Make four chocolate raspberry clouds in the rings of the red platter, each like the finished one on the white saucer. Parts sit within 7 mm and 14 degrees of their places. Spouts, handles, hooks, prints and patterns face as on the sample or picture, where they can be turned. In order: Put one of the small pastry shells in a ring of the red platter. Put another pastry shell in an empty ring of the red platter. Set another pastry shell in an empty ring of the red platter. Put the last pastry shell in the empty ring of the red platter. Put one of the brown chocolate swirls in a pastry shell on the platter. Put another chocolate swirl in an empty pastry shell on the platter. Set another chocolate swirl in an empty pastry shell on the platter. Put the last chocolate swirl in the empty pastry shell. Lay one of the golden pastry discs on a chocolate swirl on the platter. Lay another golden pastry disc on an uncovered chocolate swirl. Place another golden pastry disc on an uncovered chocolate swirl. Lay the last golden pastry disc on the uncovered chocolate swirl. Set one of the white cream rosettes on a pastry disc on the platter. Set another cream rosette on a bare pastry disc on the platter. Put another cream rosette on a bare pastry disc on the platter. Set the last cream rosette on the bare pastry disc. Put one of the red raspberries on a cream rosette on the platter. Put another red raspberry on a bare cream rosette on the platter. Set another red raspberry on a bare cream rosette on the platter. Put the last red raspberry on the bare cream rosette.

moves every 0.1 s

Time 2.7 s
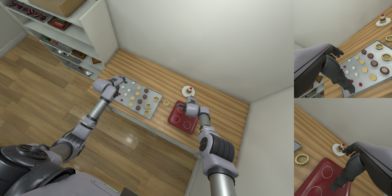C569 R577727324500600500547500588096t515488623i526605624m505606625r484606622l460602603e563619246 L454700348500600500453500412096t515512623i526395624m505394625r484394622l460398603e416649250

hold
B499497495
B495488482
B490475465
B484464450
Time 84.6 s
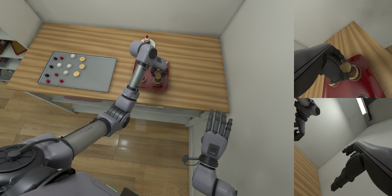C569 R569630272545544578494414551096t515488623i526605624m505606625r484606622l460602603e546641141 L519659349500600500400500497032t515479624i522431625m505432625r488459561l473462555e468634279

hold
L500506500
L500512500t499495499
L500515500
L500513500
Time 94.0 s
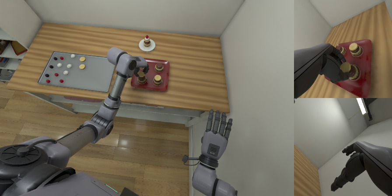C569 R569630272545544578494414551096t515488623i526605624m505606625r484606622l460602603e546641141 L493659352500600500415500447032t515478624i522430625m505431625r488459560l473461555e448644272

L501506501
L501511501
L501513500
L500513500
L500509500
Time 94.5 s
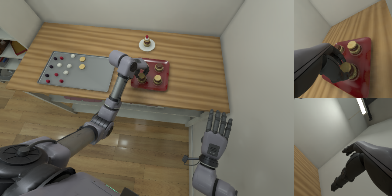C569 R569630272545544578494414551096t515488623i526605624m505606625r484606622l460602603e547641141 L493664352500600500415500447032t515478624i522430625m505431625r488459560l473461555e448645271

L500505501501500500500
hold
hold
hold
L500500500500499500500t501498500i500501500m500501500
Lt500501500i500501500m500501500
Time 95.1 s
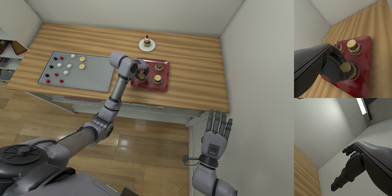C569 R569630272545544578494414551096t515488623i526605624m505606625r484606622l460602603e547641141 L493665352500600500415500447033t515478624i523430625m505431625r488459560l473461555e448645270

L500500500500499500500i500499500m500499500
L500500500500498500500t500501500i500499500
Lt500501500i500498500m500498500
L499498500500499500500i500498500m500498500
L497492500500499500500t500505500i501495500m500495500
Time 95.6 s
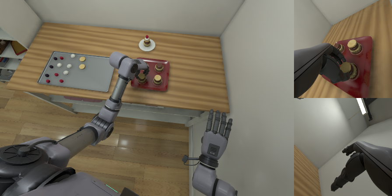C569 R569630272545544578494414551096t515488623i526605624m505606625r484606622l460602603e547641141 L493665352500600500417500445037t515480624i523428625m505428625r488459560l473461555e448645270

L492485502t500508500i501491500m500491500r500501503l500501502
L476486506500499500500t500510500i501490500m500489500r500501504l500501503
L460489510500498500500t500506500i501492500r500501505l500501503
L449495512r500500503l500500502
L445498513500498500500r500500502
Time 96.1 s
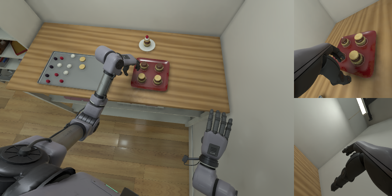C569 R569630272544544578494414551096t515488623i526605624m505606625r484606622l460602603e547641141 L476659357499600501418500443058t515490624i524417625m505417625r489460565l473462559e431643275

L444500514500498500500l500500501
L444501514499498499500
L445501513499498499500
L445500513500498500500
L445500513500497500500
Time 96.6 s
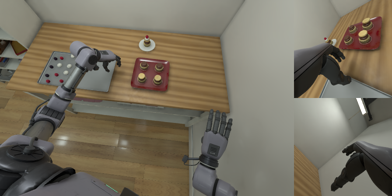C569 R569630272544544578494414551096t515488623i526605624m505606625r484606622l460602603e547641141 L447659364500600500420500440058t515490624i524416625m505417625r489460566l473462559e397630278

L444500514
L444500514500498500500
L444500514501498500500
L445500513500498500500
L445500513500497500500
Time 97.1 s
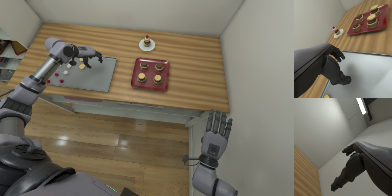C569 R569630272544544578494414551096t515488623i526605624m505606625r484606622l460602603e547641141 L417659371500600500423500437058t515490624i524416625m505417625r489460566l473462559e377609279

L444501514
L445503514500498500500
L449509513500498500500
L454515511500498501500
L470520507500498501500
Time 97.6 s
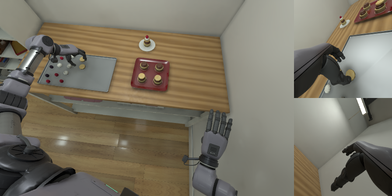C569 R569630272545544578494414551096t515488623i526605624m505606625r484606622l460602603e547641141 L391663378500600500425500434058t515490624i524416625m505417625r489460566l473462559e376604283

L487520503
L496515501
hold
hold
hold
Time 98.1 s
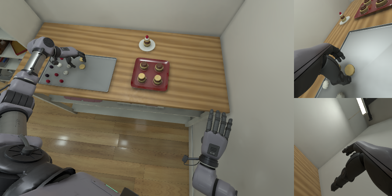C569 R569630272545544578494414551096t515488623i526605624m505606625r484606622l460602603e547641141 L389668379500600500426500433058t515490624i524416625m505417625r489460566l473462559e380607285

L501507500t500498500i500502500m500502500
L502515500t500495500i500505500m500505500
L502518500t500495500m500505500
L501516500t500495500i500505500m500505500
L500512501t500496500i500505500m500505500
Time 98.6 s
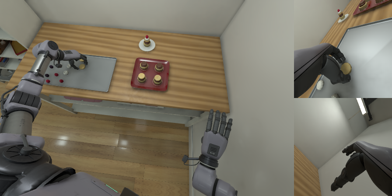C569 R569630272545544578494414551096t515488623i526605624m505606625r484606622l460602603e546641141 L389675379500600500426500433047t515484624i523422625m505423625r489460566l473462559e383610287

Lt500496500i500505500m500505500
L500502500t500496500i500505500m500505500
L500501500t500496500i500505500m500505500
Lt500496500i500505500m500505500
Lt500501500i500505500m500502500
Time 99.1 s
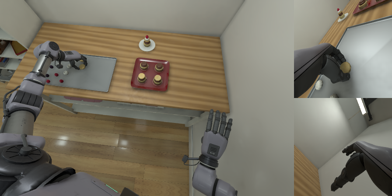C569 R569630272545543578494414551096t515488623i526605624m505606625r484606622l460602603e546641141 L389676379500600500426500433037t515481625i523429625m505429626r489460566l473462559e385611287

Lt500499500i500501500
Lt501494499i500501499m500502499r500500499l500500499
Lr500500497l500500498
Li500502500m500502499l500500497
Lr500500497
Lm500503500r500499498l500499498
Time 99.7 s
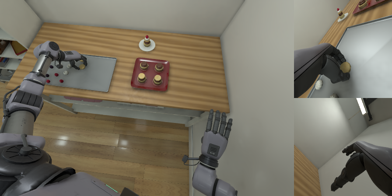C569 R569630272545544578494414551096t515488623i526605624m505606625r484606622l460602603e547641141 L389676379500600500426500433035t515480624i523430625m505430625r489460563l473462557e385611287

L500496500r500499498
L501487499
L508476500500499500500
L519466500500498500500
L533466499t500495499i500503499m500503499r500500499l500500499
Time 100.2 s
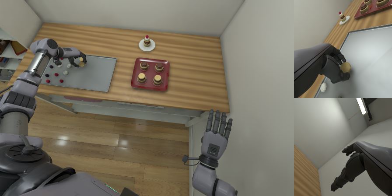C569 R569630272545544578494414551096t515488623i526605624m505606625r484606622l460602603e547641141 L393667379500600500427500432034t515479624i523430626m505430626r489459561l473462556e379607284

L546474498500498499500
L555483498500498499500
L558490498500498499500
L559495498500498500500
L558498499500498500500
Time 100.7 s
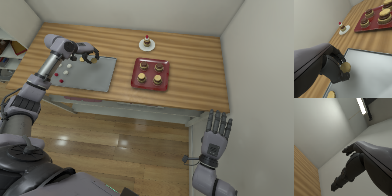C569 R569630272545543578494414551096t515488623i526605624m505606625r484606622l460602603e546641141 L420659377500600500429500429034t515479624i523430625m505431625r488459560l473462555e384615283

L560499499500498500500
L560500499500498499500
L559500498500498500500
L559500498500498500500
L559500498500498500500
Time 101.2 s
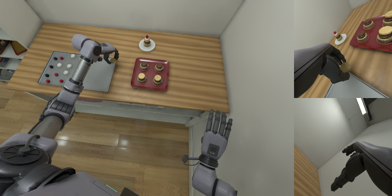C569 R569630272545543578494414551096t515488623i526605624m505606625r484606622l460602603e546641141 L451658376500600500432500427033t515479624i522431625m505431625r488459560l473462555e410631285

L560500498500498500500
L559500498
L558500499500498500500
L559500499501498500500
L559500498501498500500
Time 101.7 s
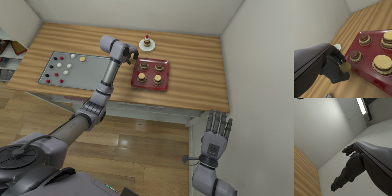C569 R569630272545543578494414551096t515488623i526605624m505606625r484606622l460602603e546641141 L482658375501600500435501424033t515479624i522431625m505431625r488459560l473462555e443637285

L558500498500498500500
L559500498500498500500
L558499499500498500500
L556500498500498500500
L548500498
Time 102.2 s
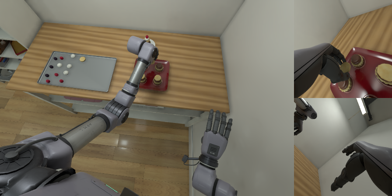C569 R569630272545543578494414551096t515488623i526605624m505606625r484606622l460602603e546641141 L512658374501600500437500422033t515479624i522431625m505431625r488459560l473462555e470630284

L536500499501499500500
L522499500
L509500500
hold
hold
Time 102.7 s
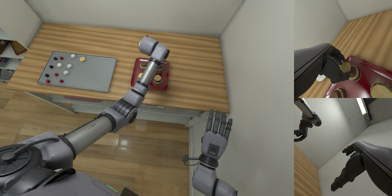C569 R569630272545544578494414551096t515488623i526605624m505606625r484606622l460602603e546641141 L523658374500600500438501421033t515479624i522431625m505431625r488459560l473462555e477627283

hold
L500506500
L500512500499500501500
L500516500
L500514500
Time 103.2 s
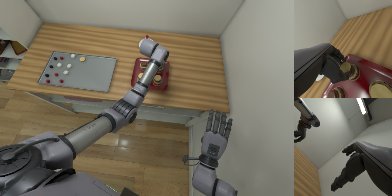C569 R569630272545544578494414551096t515488623i526605624m505606625r484606622l460602603e547641141 L523662374500600500438499421033t515479624i522431625m505431625r488459560l473462555e477627283

L500511500t499495500
L499507500
hold
hold
hold
L500500500500499500500t501497499i500501500
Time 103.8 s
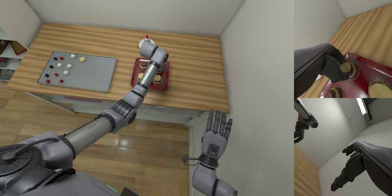C569 R569630272545544578494414551096t515488623i526605624m505606625r484606622l460602603e547641141 L523665374500600500438500421033t514479624i522431625m505431625r488459560l473462555e476627283

Lt500499500m500501500
L500500500500498500500t500501500i500499500m500499500
hold
L500500499500498500500t500501500i500499500m500499500
L500498500t500501500i500498500m500499500
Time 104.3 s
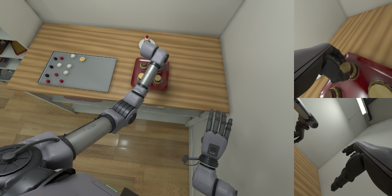C569 R569630272545544578494414551096t515488623i526605624m505606625r484606622l460602603e547641141 L523665374500600500441499420035t514480624i523430625m505430625r488459560l473462555e477628282

L498492500500498500500t500503500i500497500m500497500
L493486501500496500500t500506500i501493500m500492500r500500502l500500501
L478486503500492500500t501509500i501490500m500489500r500501504l500501503
L462490505500487500500t501508500i501491500m500490500r500501504l500501504
L451495507500484500500r500500504
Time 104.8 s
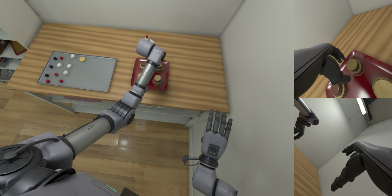C569 R569630272545544578494414551096t515488623i526605624m505606625r484606622l460602603e547641141 L514660375500600500450500413054t515488625i524419625m505419626r489460563l473462557e473630282

L447498508500483500500t500502500i500497500r500500502l500500502
L446500508500483500500
L445500508500483500500r500500501
L446500507500482500500
L445500507500482501500
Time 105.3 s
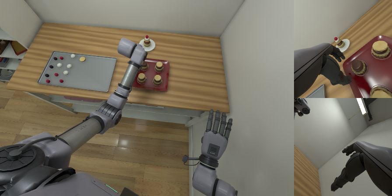C569 R569630272544544578494414551096t515488623i526605624m505606625r484606622l460602603e547641141 L486659379501600500480500402059t515491624i524417625m505417625r489460566l473462559e457636283

L446500508500483501500
L445500508500483500500
L446500508500482500500
L445500508500482500500
L446500508500483500500
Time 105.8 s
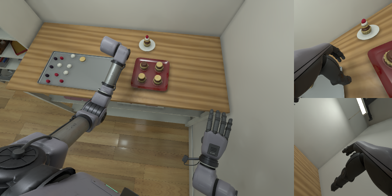C569 R569630272544544578494414551096t515488623i526605624m505606625r484606622l460602603e547641141 L457659384501600500512500401059t515491624i524417625m505417625r489460566l473462559e439637285

L445500508500483501500
L445500508500482501500
L446501507500482500500
L447500507500482500500
L445500508500483501500
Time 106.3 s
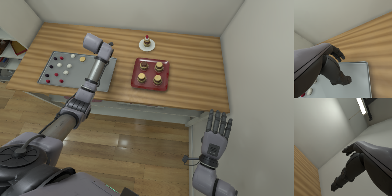C569 R569630272544544578494414551096t515488623i526605624m505606625r484606622l460602603e547641141 L428659388501600500543500410059t515490624i524417625m505417625r489460566l473462559e422633288

L445499509500482501500
L445500508500482500500
L445501508500482500500
L446503507500483501500
L450509507500483501500
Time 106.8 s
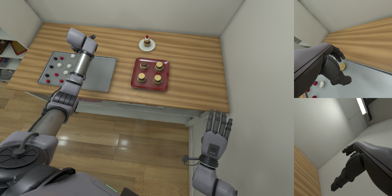C569 R569630272544544578494414551096t515488623i526605624m505606625r484606622l460602603e547641141 L400660392500600500569499428059t515490625i524417625m505417625r489460566l473462559e411625293

L457515506500484500500
L472520504500488500500
L487519502501492501500
L497513500501496501500
hold
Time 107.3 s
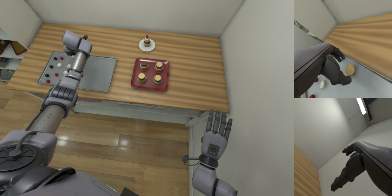C569 R569630272545543578494414551096t515488623i526605624m505606625r484606622l460602603e546641141 L387668394501600500582500443059t515490625i524417625m505417625r489460566l473462559e413621297

hold
hold
L501508501t500498500i500502500m500502500
L501515502t500495500i499505500m500505500
L501519502m500505500
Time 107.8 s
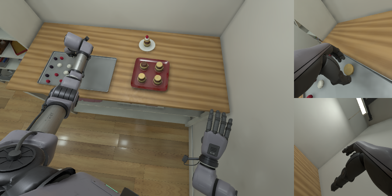C569 R569630272545544578494414551096t515488623i526605624m505606625r484606622l460602603e547641141 L387671395500600500582500443055t515489625i524418625m505418625r489460566l473462559e414622298

L500517501t500496500i500505500m500505500
L499512500t500496500i500505500m500505500
L500506500t500496500i500505500m500505500
L500502500t500496500i500505500m500505500
L500501500t500496500i500504500m500505500
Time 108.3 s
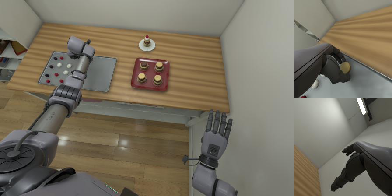C569 R569630272545544578494414551096t515488623i526605624m505606625r484606622l460602603e547641141 L387676395500600500582500443041t515483625i523426625m505426625r489460566l473462559e417622299

Lt500496500i500504500m500505500
Lt500495500i500504500m500505500
Lt500499500i500504500m500501500
Lt500498499i500499500m500501499
Lt501494499i500501500m500503499r500500499l500500499
Lr500500497l500500498
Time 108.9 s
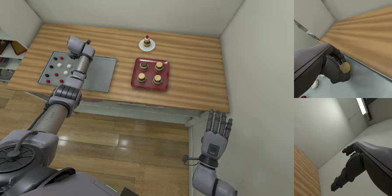C569 R569630272545544578494414551096t515488623i526605624m505606625r484606622l460602603e546641141 L387676395500600500582500443036t515481624i523430625m505430625r489460566l473462559e416622299

Ll500500497
Lt500495499i500503499r500500497
L500500500r500500497l500499498
L501493500499501500500
L503483499500502500500
